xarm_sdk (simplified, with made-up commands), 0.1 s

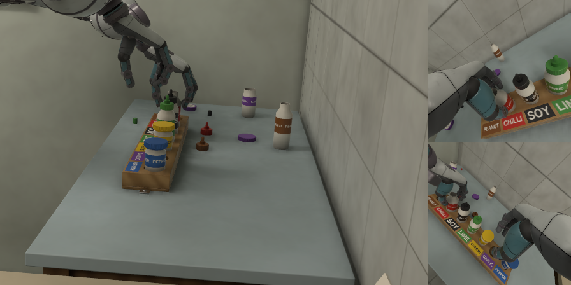R 581 80 225, 0 1 -100, 90 44 1, 43, tips 21 27 153, 34 90 154, 9 90 154. L 589 347 116, 4 1 -100, -96 -28 -4, 52, tips 21 -22 153, 34 -94 155, 9 -94 155. Base. Camera 1040 -1432 554, -17 94 -29, 98 20 7
right.set_servo_cartesian([581.2, 80.3, 224.7, 179.7, -0.2, 116.2])
right.set_gripper_position(304)
right.move_thumb(21.5, 26.9, 153.0)
right.move_index(33.6, 89.7, 154.3)
right.move_middle(8.9, 90.0, 154.4)
left.set_servo_cartesian([588.9, 347.0, 116.4, -177.8, -0.1, -73.7])
left.set_gripper_position(368)
left.move_thumb(20.8, -22.2, 153.2)
left.move_index(33.7, -94.1, 154.9)
left.move_middle(8.8, -94.3, 154.6)
base.move(0.0, 0.0, 0.0)

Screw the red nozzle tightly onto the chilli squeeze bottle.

right.set_servo_cartesian([591.1, 114.9, 223.8, 179.7, -0.2, 116.1])
right.set_gripper_position(307)
right.move_thumb(21.3, 26.2, 153.1)
right.move_index(33.6, 90.3, 155.5)
right.move_middle(8.9, 89.5, 154.5)
left.set_servo_cartesian([593.2, 351.0, 161.4, -177.8, -0.1, -74.2])
left.set_gripper_position(367)
left.move_thumb(20.8, -22.4, 153.2)
left.move_index(33.8, -94.0, 154.9)
left.move_middle(8.8, -94.1, 154.6)
base.move(-0.2, 0.0, 0.0)
